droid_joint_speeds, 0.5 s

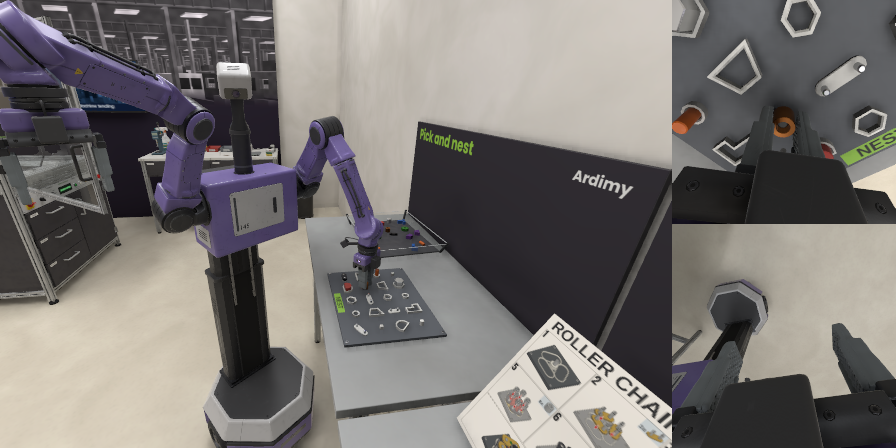R joints 157 -14 -72 77 78 -136 -11, 350 -472 1369, 0 0 -100, 0 -100 0, 94. L joints 144 -11 0 118 29 -32 1, 436 213 914, 0 0 -100, 7 -100 0, 23. Torso joints 778. Base. Camera 996 -501 1515, -65 65 -39, 70 71 1

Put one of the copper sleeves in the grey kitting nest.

[0.00, 0.00, 0.00, 0.00, 0.00, 0.00, 0.00, 0.00, -0.01, 0.00, 0.00, 0.00, 0.00, 0.00, 0.00, 0.64, 0.000, 0.000, 0.000, 0.000]
